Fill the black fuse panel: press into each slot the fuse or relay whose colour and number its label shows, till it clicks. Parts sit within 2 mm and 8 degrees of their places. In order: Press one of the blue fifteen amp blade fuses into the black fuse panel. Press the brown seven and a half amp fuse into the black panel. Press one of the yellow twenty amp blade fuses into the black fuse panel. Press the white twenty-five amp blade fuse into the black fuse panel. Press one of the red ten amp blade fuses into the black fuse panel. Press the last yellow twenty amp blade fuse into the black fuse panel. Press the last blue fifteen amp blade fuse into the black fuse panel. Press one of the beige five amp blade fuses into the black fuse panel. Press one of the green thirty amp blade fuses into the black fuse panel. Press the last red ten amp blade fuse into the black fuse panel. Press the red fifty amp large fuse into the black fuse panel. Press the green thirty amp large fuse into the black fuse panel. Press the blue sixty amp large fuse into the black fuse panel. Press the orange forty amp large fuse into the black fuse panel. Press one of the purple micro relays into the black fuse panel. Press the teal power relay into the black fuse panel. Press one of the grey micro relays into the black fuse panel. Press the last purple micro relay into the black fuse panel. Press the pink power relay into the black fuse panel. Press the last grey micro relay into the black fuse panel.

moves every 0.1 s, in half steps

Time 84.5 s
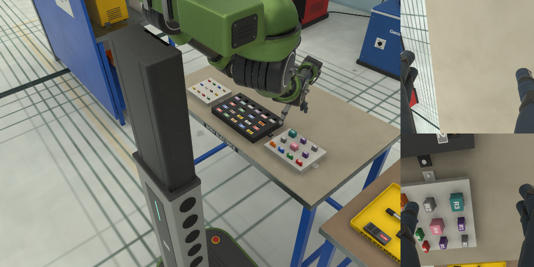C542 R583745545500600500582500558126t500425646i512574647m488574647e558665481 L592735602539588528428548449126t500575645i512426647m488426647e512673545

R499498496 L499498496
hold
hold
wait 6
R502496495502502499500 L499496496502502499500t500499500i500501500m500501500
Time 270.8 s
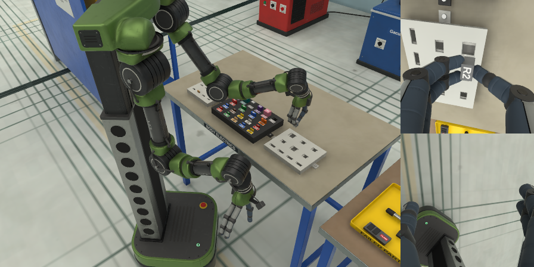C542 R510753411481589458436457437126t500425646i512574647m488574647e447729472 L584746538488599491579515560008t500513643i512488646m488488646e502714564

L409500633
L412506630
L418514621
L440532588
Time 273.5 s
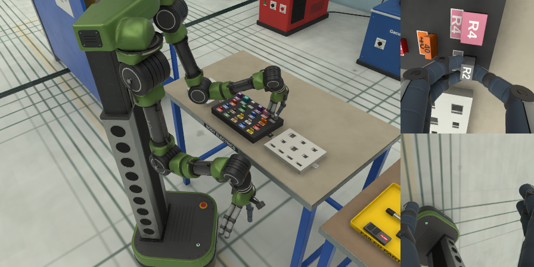C542 R510753411481589458436457437126t500425646i512574647m488574647e447729472 L568757561491599492579512560008t500513643i512488646m488488646e480726578

L491540502
L491542502t500464475i500533481m500532481
L491538502
hold
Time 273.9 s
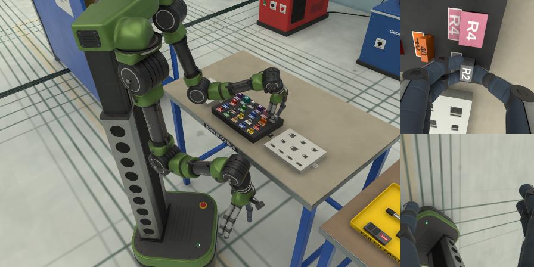C542 R510753411481589458435457437126t500425646i512574647m488574647e447729472 L568758561492599492579511560008t500512642i512488646m488487646e479726578

hold
hold
L492522500t500472484i500526487m500525488
L496512501t500490496i500510497m500509497
L498504500t500501500i500500501m500499500
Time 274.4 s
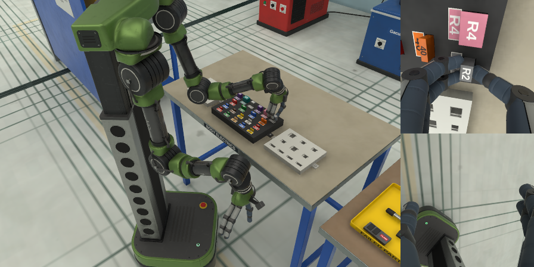C542 R510753411481589458435457437126t500425646i512574647m488574647e447729472 L568758561491599492579512561009t500513642i512487646m488487646e479726578

L498494500t500502500i500498500m500498500
L498472500t500503500i500498500m500498500
L498444502t500503500i500497499m500497500
L493416505t500507502i500493500m500494500
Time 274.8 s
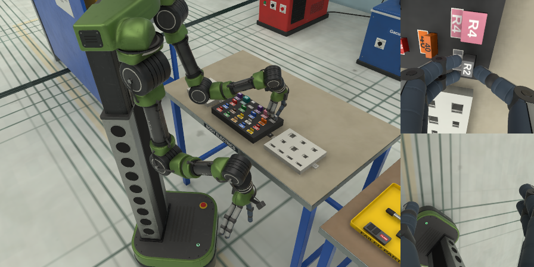C542 R510753411481589458436456437126t500425646i512574647m488574647e447729472 L568754561490599492579512560016t500517642i512484646m488483646e480726578

L485404513t500508502i500492500m500493500
L460414537t500516502i500486500m500486500
L435434565502500498500t500522501i500480500m500480500
L410458589502502498500t500526501i500475500m500475500
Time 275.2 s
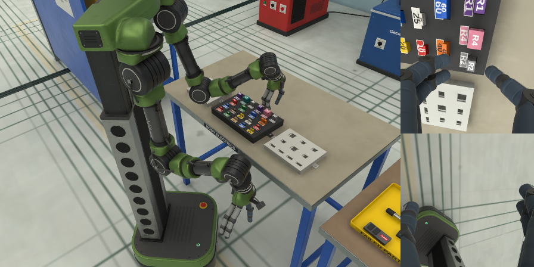C542 R510753411481589459436457437126t500425646i512574647m488574647e447729472 L562742567491599493579512560053t500537645i512466647m488466646e481726578

L397474603505502497500t500528500i500473500m500473500
L390482607t500522500i500477500m500477500
L388486607t500512500
L388488607502502498500
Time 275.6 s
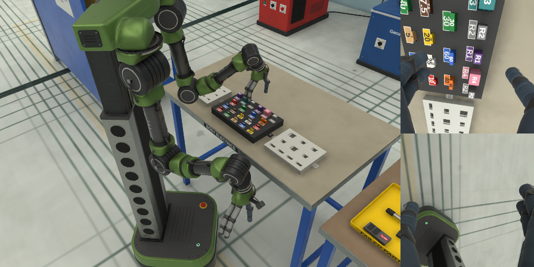C542 R510753411481589458435457437126t500425646i512574647m488574647e447729472 L546739584493600494579509560103t500561645i512441647m488441647e466729584

L390490605
L403492593
L421492574
L448494547
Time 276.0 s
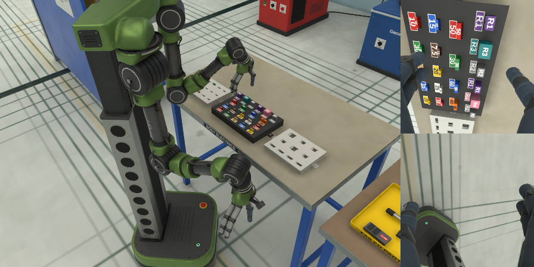C542 R510753411481589458435457437126t500425646i512574647m488574647e447729472 L531737598493600494580509560105t500562646i512440647m488440646e451729585

L473496525
hold
hold
hold
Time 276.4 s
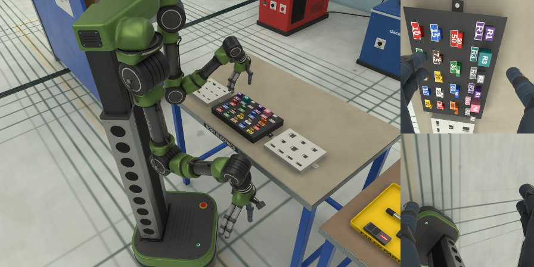C542 R510753411481589458436456437126t500425646i512574647m488574647e447729472 L529737600493600495580509559105t500562646i512440647m488440646e449729584

hold
hold
hold
hold
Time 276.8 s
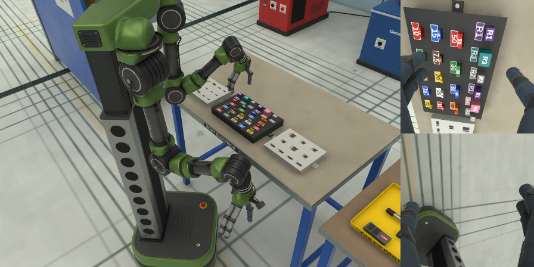C542 R510753411481589458436457437126t500425646i512574647m488574647e447729472 L529737600493600495580509560105t500562646i512440647m488440646e449729584

hold
hold
hold
hold
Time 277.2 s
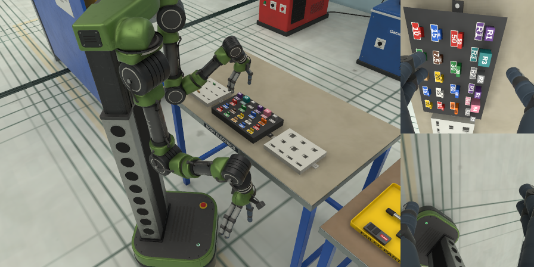C542 R510753411481589458436457437126t500425646i512574647m488574647e447729472 L529737600493600495580509560105t500562646i512440647m488440646e449729584

done
